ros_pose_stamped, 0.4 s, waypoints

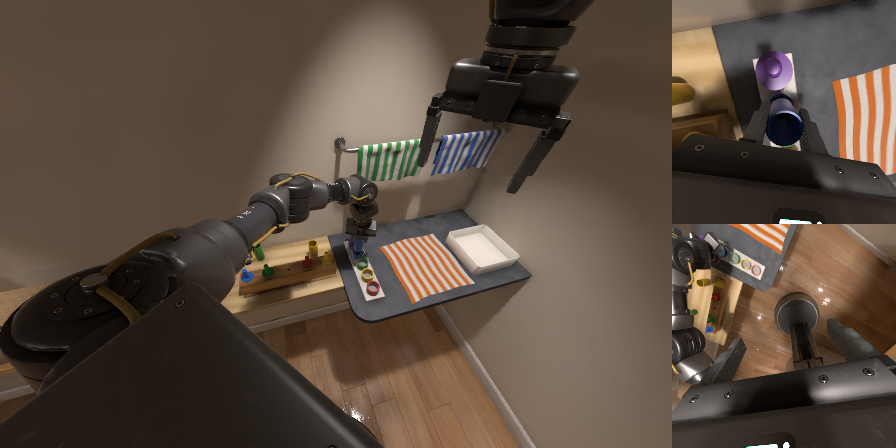R 454 55 618, 0 0 -100, 0 -100 0, 110. L 676 316 110, 23 13 -97, 46 -89 -1, 36. Base. Head 35 44. Camera 118 46 779, 60 41 -69, 57 -82 0
right_pose: {position: {x: 0.4538, y: 0.0553, z: 0.6180}, orientation: {x: -1.000, y: 0.000, z: 0.000, w: 0.000}}
right_gripper: {position: 0.1100}
left_pose: {position: {x: 0.6765, y: 0.3156, z: 0.1097}, orientation: {x: -0.963, y: -0.235, z: -0.126, w: 0.034}}
left_gripper: {position: 0.0365}
base: {forward: 0.0000, left: 0.0000, turn_left: 0.000}
head: {pan: 0.603, tilt: 0.761}

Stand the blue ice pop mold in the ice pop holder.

right_pose: {position: {x: 0.4537, y: 0.0560, z: 0.6179}, orientation: {x: -1.000, y: 0.000, z: 0.000, w: 0.000}}
left_pose: {position: {x: 0.6756, y: 0.3157, z: 0.1013}, orientation: {x: -0.963, y: -0.235, z: -0.126, w: 0.034}}
left_gripper: {position: 0.0327}
